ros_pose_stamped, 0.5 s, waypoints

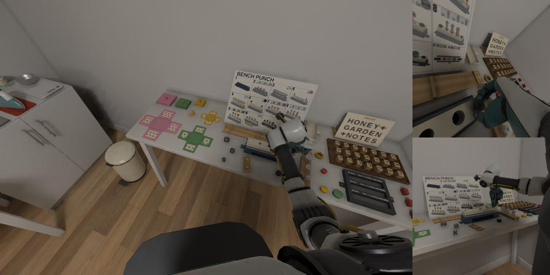R 439 -500 882, 0 1 -100, 14 -99 -1, 19, tips 15 28 124, 24 62 125, 7 62 125, -9 40 59, -21 39 54. Base. Camera 69 -17 1517, 63 -11 -77, -17 -99 0
pose: {position: {x: 0.4392, y: -0.5001, z: 0.8816}, orientation: {x: -0.997, y: -0.071, z: -0.002, w: 0.003}}
gripper: {position: 0.0189}
thumb: {thumb_x: 0.0147, thumb_y: 0.0280, thumb_z: 0.1242}
index: {index_x: 0.0242, index_y: 0.0620, index_z: 0.1249}
middle: {middle_x: 0.0066, middle_y: 0.0618, middle_z: 0.1249}
ring: {ring_x: -0.0094, ring_y: 0.0399, ring_z: 0.0590}
little: {little_x: -0.0210, little_y: 0.0394, little_z: 0.0536}
base: {forward: 0.0000, left: 0.0000, turn_left: 0.000}

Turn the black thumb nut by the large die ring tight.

pose: {position: {x: 0.4408, y: -0.4995, z: 0.8814}, orientation: {x: -0.954, y: 0.299, z: 0.003, w: 0.000}}
gripper: {position: 0.0043}
thumb: {thumb_x: 0.0150, thumb_y: 0.0351, thumb_z: 0.1221}
index: {index_x: 0.0238, index_y: 0.0582, index_z: 0.1239}
middle: {middle_x: 0.0051, middle_y: 0.0580, middle_z: 0.1235}
ring: {ring_x: -0.0104, ring_y: 0.0409, ring_z: 0.0575}
little: {little_x: -0.0208, little_y: 0.0399, little_z: 0.0524}
